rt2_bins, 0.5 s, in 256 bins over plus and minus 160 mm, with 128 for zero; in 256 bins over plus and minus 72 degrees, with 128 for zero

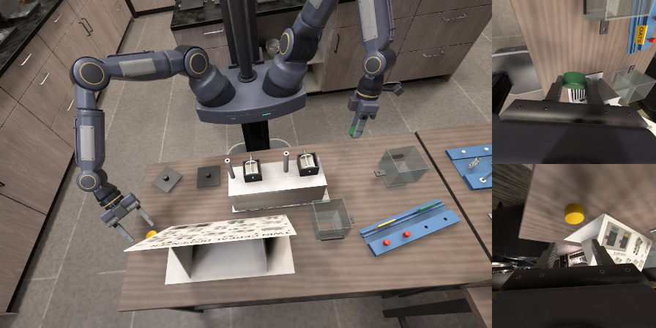R 605 -411 85, 55 45 -71, -64 77 0, 66. L 365 344 171, 27 -15 -95, 95 -13 29, 41. Base. Camera 896 22 832, -56 -7 -83, 6 99 -13

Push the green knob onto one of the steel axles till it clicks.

0 128 128 128 128 128 128 101 123 23 149 151 123 78 183 128 128 128
